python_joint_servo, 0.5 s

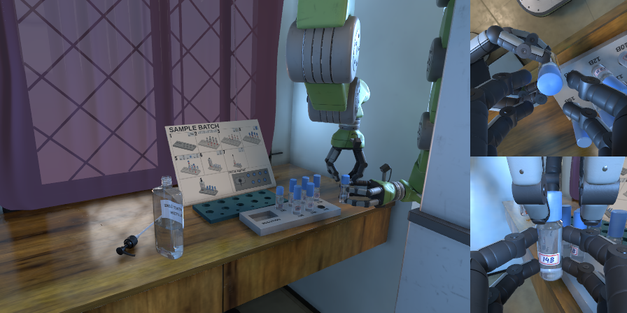R joints 54 6 -10 55 132 -154 20, 315 -165 849, 34 94 0, 94 -34 0, 20, tips 19 -16 145, 18 20 147, -18 20 147, -18 -16 145. L joints -55 -5 52 49 40 -118 -26, 333 -168 902, 0 -1 -100, 52 85 -1, 34, tips 18 25 147, 18 -25 147, -18 -24 147, -18 24 147. Torso joints 825. Base. Camera -331 592 1206, 85 -47 -25, -48 -88 1
right.servo_j([0.937, 0.100, -0.175, 0.952, 2.308, -2.693, 0.358])
right.gripper.move(0.020)
right.move_thumb(0.019, -0.016, 0.145)
right.move_index(0.018, 0.020, 0.147)
right.move_middle(-0.018, 0.020, 0.147)
right.move_ring(-0.018, -0.016, 0.145)
left.servo_j([-0.962, -0.080, 0.906, 0.854, 0.702, -2.062, -0.458])
left.gripper.move(0.034)
left.move_thumb(0.018, 0.025, 0.147)
left.move_index(0.018, -0.025, 0.147)
left.move_middle(-0.018, -0.024, 0.147)
left.move_ring(-0.018, 0.024, 0.147)
torso.move(0.825)
base.move(0.000, 0.000, 0.000)

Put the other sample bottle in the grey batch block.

right.servo_j([0.937, 0.090, -0.171, 0.968, 2.323, -2.705, 0.379])
right.gripper.move(0.005)
right.move_thumb(0.019, -0.003, 0.139)
right.move_index(0.018, -0.002, 0.137)
right.move_middle(-0.018, -0.002, 0.138)
right.move_ring(-0.018, 0.005, 0.135)
left.servo_j([-0.993, -0.038, 0.805, 0.949, 0.735, -2.122, -1.255])
left.move_thumb(0.018, 0.026, 0.147)
left.move_index(0.018, -0.024, 0.147)
left.move_ring(-0.018, 0.025, 0.146)
torso.move(0.823)
